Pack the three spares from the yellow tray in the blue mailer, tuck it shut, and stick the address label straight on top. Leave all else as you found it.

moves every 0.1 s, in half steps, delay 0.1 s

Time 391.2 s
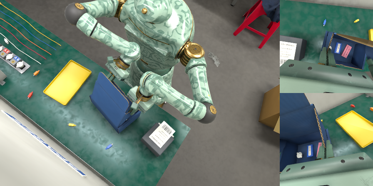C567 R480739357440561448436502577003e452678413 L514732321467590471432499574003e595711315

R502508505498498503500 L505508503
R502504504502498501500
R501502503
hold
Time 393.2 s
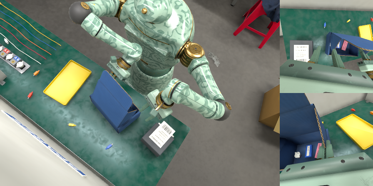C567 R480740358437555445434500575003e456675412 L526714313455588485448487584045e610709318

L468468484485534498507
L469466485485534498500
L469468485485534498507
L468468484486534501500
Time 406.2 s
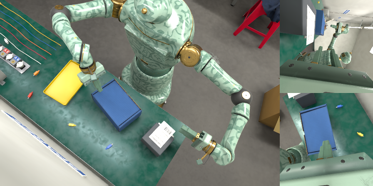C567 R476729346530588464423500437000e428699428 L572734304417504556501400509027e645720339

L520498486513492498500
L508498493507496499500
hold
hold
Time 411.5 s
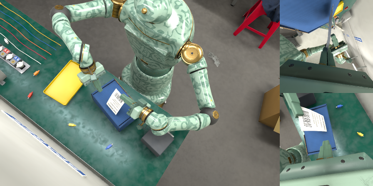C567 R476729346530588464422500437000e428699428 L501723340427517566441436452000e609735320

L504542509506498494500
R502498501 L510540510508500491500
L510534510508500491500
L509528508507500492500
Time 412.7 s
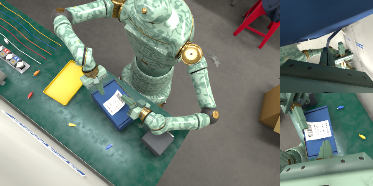C567 R480732342530588464423500437000e429700425 L504734343429519568436444447000e612739322

R551540446
R544536456497500501500
R526532474
R511528488
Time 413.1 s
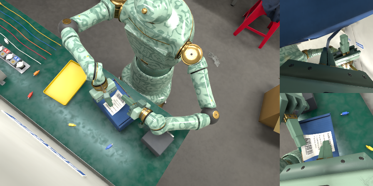C567 R490741331530589464423500436000e437704413 L504734343429519568435445448000e612739322

R504526498
R502524501
R499514502
hold
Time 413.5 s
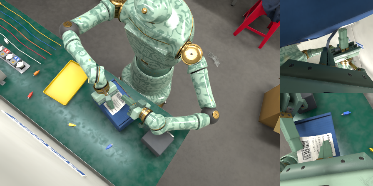C567 R491745330530588463423499436000e438707412 L504734343429519568436444448000e612739322

hold
R499510502 L501498503500500500520
R500508500 L503498499
R500506500 L513494489
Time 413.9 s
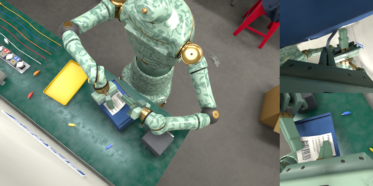C567 R491745330530588463423499436000e438707412 L504735343429518568436444447002e612739322

L523492479
L532490472
R500504500 L536486465500500500516
R501492503 L544482454
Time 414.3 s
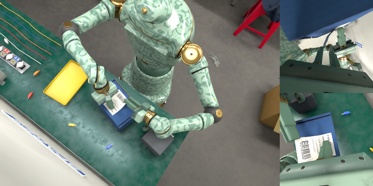C567 R491745330530588463423499436000e438707412 L509733338429519568436444447034e616738323

R504480505 L551476446500502500517
R521476519 L554470441
R538484535 L554470441500500500507
R533500530 L543476453
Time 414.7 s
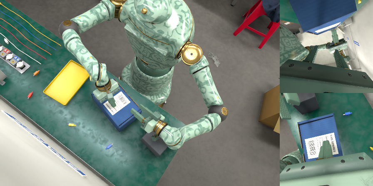C567 R494742333530588464423500436000e438705412 L520728325429519568435444448061e620734324

R520514518 L527484469
R508522509 L512492486
R502522504 L504498498
hold
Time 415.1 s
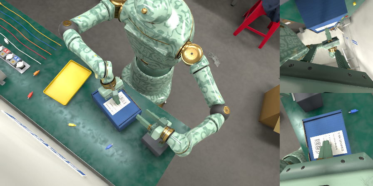C567 R498745336530588464423499436000e438706413 L525725319429519568435445448060e622731324

hold
R501492503 L500500500
R506478506
R523476520
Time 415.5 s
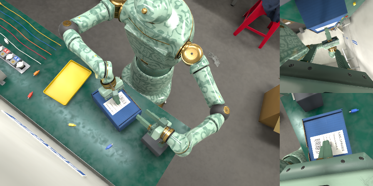C567 R498745336530588464423500436000e437706413 L525725319429519568435445448060e621731324

R537486532
R532502529
R520514518
R508522509
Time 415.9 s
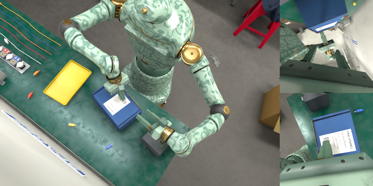C567 R505743342530588464423499436000e438704413 L525725319429519568435444448060e621731324

R504520505
R502512501
R500502500
R499490502
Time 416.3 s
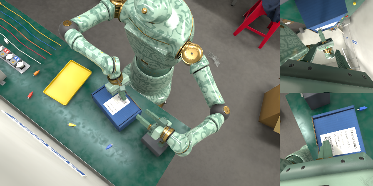C567 R505746342530588463423499436000e438706412 L525725319429519568435444448060e621731324

R495474504
R485456514
R473444528500500500522
R462438538
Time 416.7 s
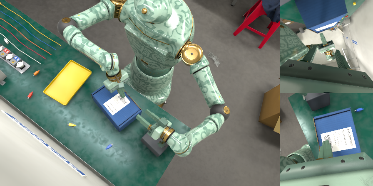C567 R503739344530588464423500436000e437703414 L525725319429519568435444448060e621731324

R457436543500500500535
R455438543
R454438545502500501518
R457440543
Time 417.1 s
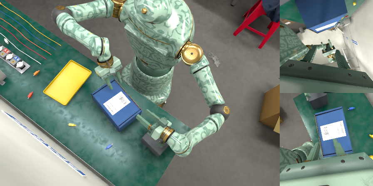C567 R493725354530588463423499436059e431696424 L525725319429519568435444448060e621731324

R465448538500500500508
R473460528
R483474518
R492488507
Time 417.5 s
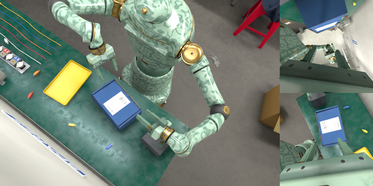C567 R486715361530588463423499436071e427691433 L525725319429519568435444448060e621731324

R498496503
hold
hold
hold
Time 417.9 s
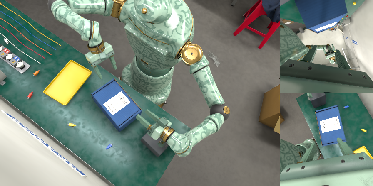C567 R486714362530588463423500436071e426691434 L525725319429519568435444448060e621731324

hold
hold
hold
hold
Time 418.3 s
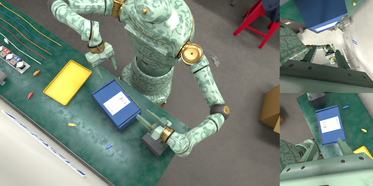C567 R486714362530588463423500436071e426691434 L525725319429519568435444448060e621731324

done
